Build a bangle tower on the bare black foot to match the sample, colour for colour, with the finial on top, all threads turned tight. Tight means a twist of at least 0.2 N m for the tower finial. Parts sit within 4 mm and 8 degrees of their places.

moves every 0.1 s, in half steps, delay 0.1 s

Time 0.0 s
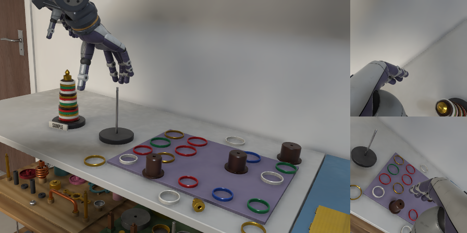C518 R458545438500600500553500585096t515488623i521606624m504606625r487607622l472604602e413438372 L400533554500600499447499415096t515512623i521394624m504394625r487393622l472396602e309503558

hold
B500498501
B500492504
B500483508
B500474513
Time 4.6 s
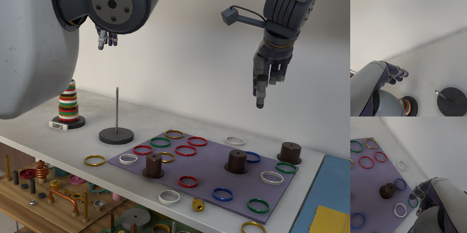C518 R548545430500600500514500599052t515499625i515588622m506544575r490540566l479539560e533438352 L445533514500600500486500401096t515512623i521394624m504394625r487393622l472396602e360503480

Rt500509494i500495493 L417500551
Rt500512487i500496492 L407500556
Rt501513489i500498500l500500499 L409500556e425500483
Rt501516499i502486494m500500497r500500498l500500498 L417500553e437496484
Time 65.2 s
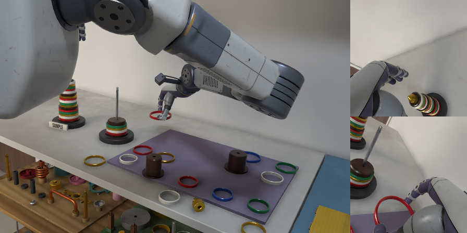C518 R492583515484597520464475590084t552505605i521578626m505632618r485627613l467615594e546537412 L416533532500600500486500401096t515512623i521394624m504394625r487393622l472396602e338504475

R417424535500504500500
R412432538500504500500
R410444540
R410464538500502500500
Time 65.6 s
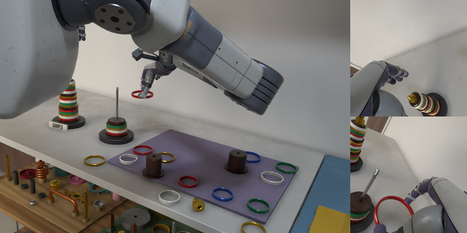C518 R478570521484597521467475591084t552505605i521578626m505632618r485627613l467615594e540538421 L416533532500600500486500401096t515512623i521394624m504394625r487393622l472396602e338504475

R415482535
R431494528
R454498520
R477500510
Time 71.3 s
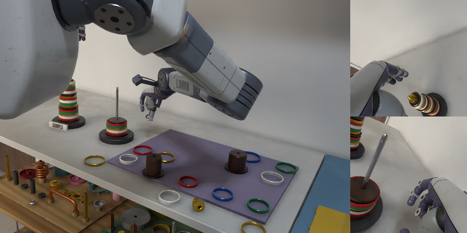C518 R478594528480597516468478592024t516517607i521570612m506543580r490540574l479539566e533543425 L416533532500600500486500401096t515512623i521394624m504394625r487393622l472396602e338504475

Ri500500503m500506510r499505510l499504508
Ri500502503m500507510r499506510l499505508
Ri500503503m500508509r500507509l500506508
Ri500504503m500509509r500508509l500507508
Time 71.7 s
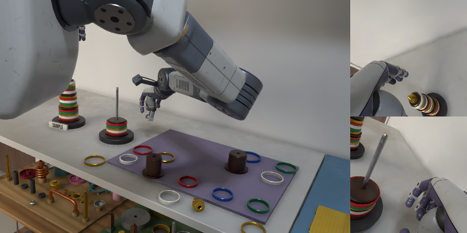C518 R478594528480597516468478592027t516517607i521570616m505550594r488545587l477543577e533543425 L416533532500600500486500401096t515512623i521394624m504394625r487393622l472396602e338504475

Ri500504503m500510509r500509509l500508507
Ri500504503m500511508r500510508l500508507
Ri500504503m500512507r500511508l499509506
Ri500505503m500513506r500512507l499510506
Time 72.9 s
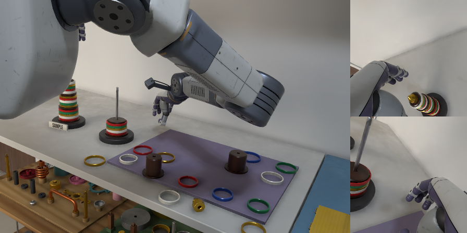C518 R496594516479596520481476595057t516517607i521586625m505593616r487584610l474575597e546541407 L416533532500600500486500401096t515512623i521394624m504394625r487393622l472396602e338504475

R598500430501522508500i500504501m500506501r500506501l500503501
R598502430499522506500m500504501r499504502l500503501
R598502430499522508500m500504501r499504502l500503501
R601502429501522508500m500504501r500504502l500502501
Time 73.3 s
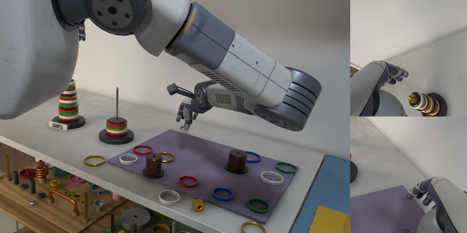C518 R512594504478595523495475597063t516517607i521590626m504601617r487592612l474580598e553536394 L416533532500600500486500401096t515512623i521394624m504394625r487393622l472396602e338504475

R601502429501520508500m500504501r500504501l500502501
R601502429501520506500m500503501r500504501l500502501
R601500429501522506500m500503501r500504501l500502501
R594502432499522506500m500503501r500503501l499502501
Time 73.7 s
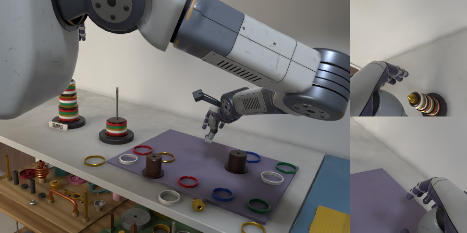C518 R535595488476593528512474596066t516517607i521591626m504606618r487598614l473583599e560522376 L416533532500600500486500401096t515512623i521394624m504394625r487393622l472396602e338504475

R590502436499520506500m500503501r500503501l499503501
R573502446499516506500m500503501r500503501
R554500461502512504500m500503501r500504501l500503501
R532500479m500504501r500504501l500503501
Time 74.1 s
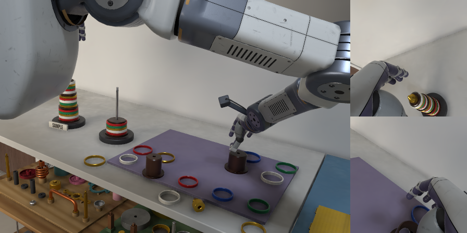C518 R551595477476592532525474593068t516517607i521591626m504611620r487602615l472587600e561514368 L416533532500600500486500401096t515512623i521394624m504394625r487393622l472396602e338504475

R515500489500504500500m500504501r500504501l500503501
R504500498m500504500r500504500l500503500
Rm500504500r500504500l500504500
Rm500504500r500504500
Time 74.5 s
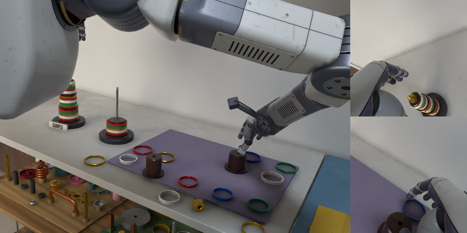C518 R554595475477592532528474593071t516517607i521591626m504616621r487608616l472591601e561514367 L416533532500600500486500401096t515512623i521394624m504394625r487393622l472396602e338504475

R500502500m500504500r500504500l499503500
R500516500m500504500r499504500l499503500
R500532500m500504500r499504500l499503500
R500546500m500504500r500504500l500503500
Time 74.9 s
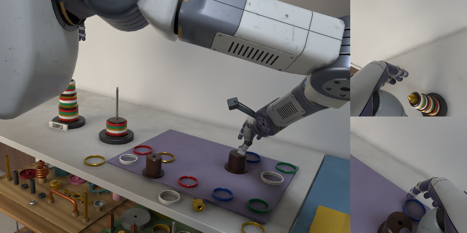C518 R554596475477592532528474593074t516517607i521591626m504622620r486613616l471595601e561516367 L416533532500600500486500401096t515512623i521394624m504394625r487393622l472396602e338504475

R500552500500498500500m500504499r500504499l500503500
R500546500m500505499r500504499l500503500
R498530500m500504499r500504499l499503500
R498516500m500504499r500504499l499503499
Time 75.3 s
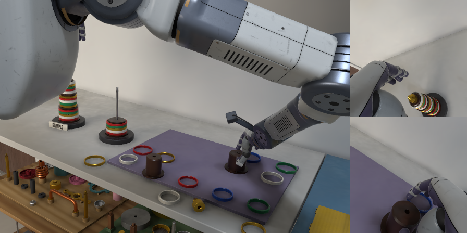C518 R554605475476592532527474593077t516517607i521591626m504628620r486619615l471599601e559522369 L416533532500600500486500401096t515512623i521394624m504394625r487393622l472396602e338504475

Rm500503499r500504499l499504499
Rr500504499
Rr499503499l499503499
Rr499504499l499503499
Ri500488500
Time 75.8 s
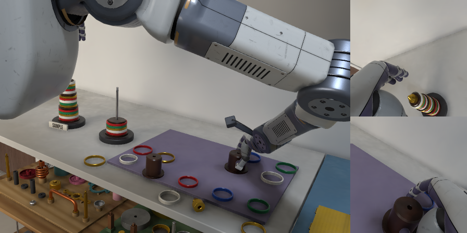C518 R554607475476592532527474593079t516517607i521591626m504631619r485625614l469604600e559523369 L416533532500600500486500401096t515512623i521394624m504394625r487393622l472396602e338504475

Ri500487500r500502499l500503499
Ri500487500l500503499
Ri500488499
Ri500488498l499503498
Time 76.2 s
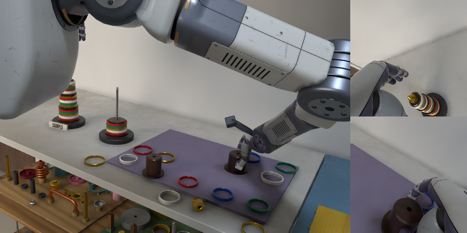C518 R554607475476592532527474593072t516517607i521578626m504631618r485628612l469609598e559523369 L416533532500600500486500401096t515512623i521394624m504394625r487393622l472396602e338504475

Ri500488498l499504498
Ri500488498
Rl499503498
Ri499488498
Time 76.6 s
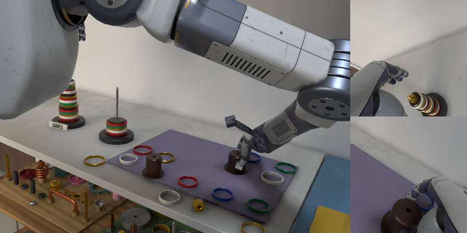C518 R553606475476592532527474593072t516516607i522576626m504631618r485628612l468613596e559522369 L416533532500600500486500401096t515512623i521394624m504394625r487393622l472396602e338504475

hold
hold
R496482502
R487462507
R460446523
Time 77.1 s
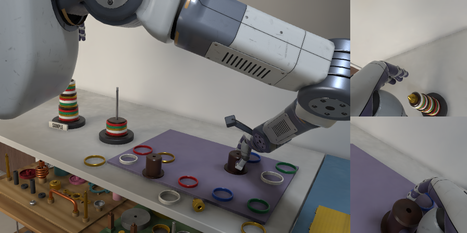C518 R553605475476592532527474593073t516515608i522575626m504631618r485628612l467614595e559521369 L416533532500600500486500401096t515512623i521394624m504394625r487393622l472396602e338504475

R428446538500498500500
R407446548e491532509
R403446554502496500500e488540519
R403448552
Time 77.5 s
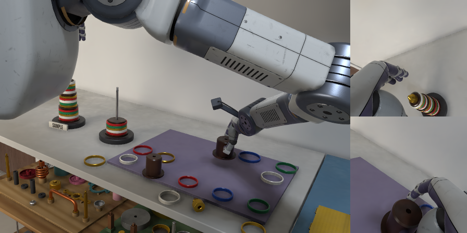C518 R539594482476592532526474593073t516515608i521575626m504631618r485628612l467614595e558526370 L416533532500600500486500401096t515512623i521394624m504394625r487393622l472396602e338504475

R403448552500496502500
R403448550
R403448550500496500500
R403450550
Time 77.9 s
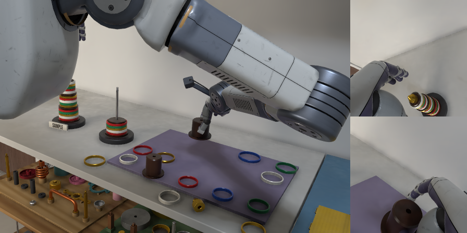C518 R523585491475592531524475594073t515515608i521575626m504631618r485628612l467614595e555534375 L416533532500600500486500401096t515512623i521394624m504394625r487393622l472396602e338504475

R403448552502496500500
R403450552
R403448552
R403448550500498500500
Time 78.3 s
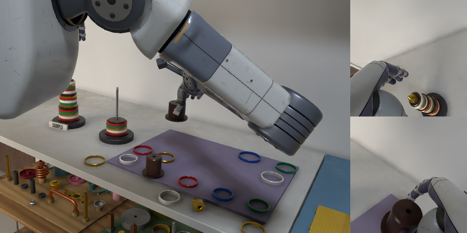C518 R501574502474591531522474594073t516515608i521575626m504631618r485628612l467614595e545548392 L416533532500600500486500401096t515512623i521394624m504394625r487393622l472396602e338504475

R401448550500496500500
R401450552e443520597
R403450552500496500500
R401454552
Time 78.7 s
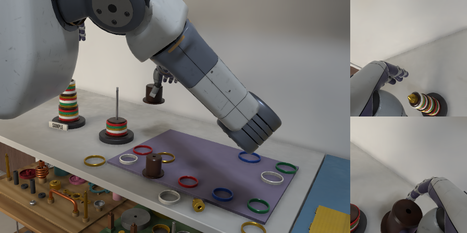C518 R482565512474592531521474594073t515515608i521575626m504631618r485628612l467614595e534553411 L416533532500600500486500401096t515512623i521394624m504394625r487393622l472396602e338504475

R401462552
R403474550
R412486544
R431496534
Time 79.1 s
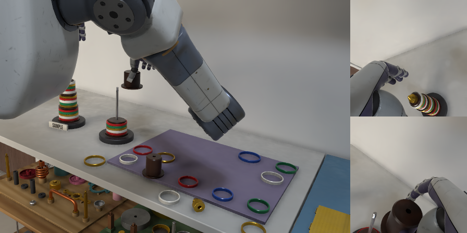C518 R465558521473592530520474595073t515515608i521575626m504631618r485628612l467614595e522554424 L416533532500600500486500401096t515512623i521394624m504394625r487393622l472396602e338504475

R454498524
R479500512
hold
R500500500
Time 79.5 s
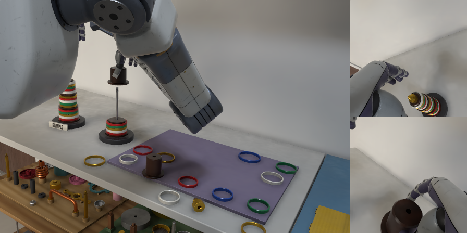C518 R455558526474592530520474595073t515515608i521575626m504631618r485628612l467614595e513555431 L416533532500600500486500401096t515512623i521394624m504394625r487393622l472396602e338504475

hold
hold
R500510498496500502500
R500520498494500503500
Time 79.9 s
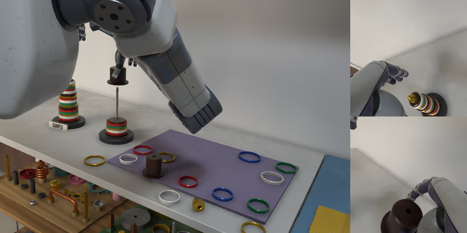C518 R455558526473592530520475595073t515515608i521575626m504631618r485628612l467614595e513555431 L416533532500600500486500401096t515512623i521394624m504394625r487393622l472396602e338504475

R500526498494500503500
R500526500e505502494
R500534500
R500546500
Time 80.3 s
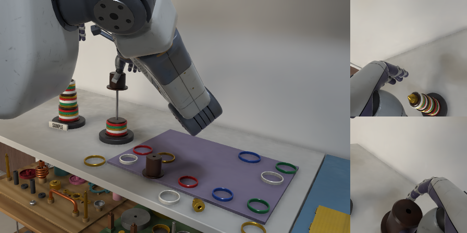C518 R455564526472592527520478595073t516515608i521575626m504631618r485628612l467614595e514556430 L416533532500600500486500401096t515512623i521394624m504394625r487393622l472396602e338504475

R498560500
R500568500
R500572500
R500572500
